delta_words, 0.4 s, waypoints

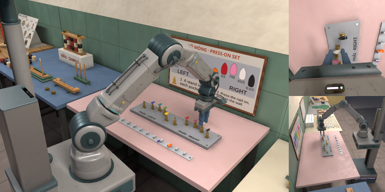R 284 689 1098, 0 100 0, -71 0 -71, 28. Base. Camera 1581, 0 45 89, 100 -1 0

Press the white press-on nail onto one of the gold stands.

R left 1 down 13 close 28 B500500500
